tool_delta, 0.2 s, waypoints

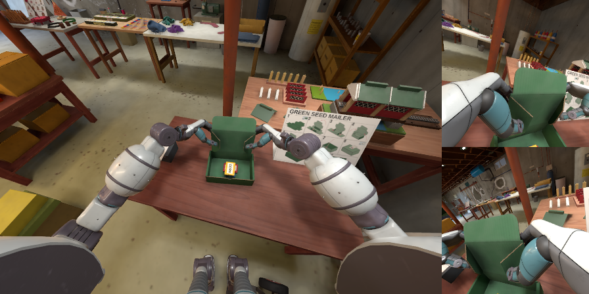R 137 569 452, -77 64 4, 7 2 100, 30, tips 20 26 153, 30 77 155, 6 76 155. L -28 569 467, 75 65 -13, -15 -2 -99, 29, tips 20 -28 153, 29 -78 155, 6 -76 155. Base. Head 0 54. Camera 744, 0 81 59, 100 0 0

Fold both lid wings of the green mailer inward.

R501501505500500500497t501501500i501501500m500495500 L501498505500500500497t501499500i500500500m500505500 B500500500 E497501
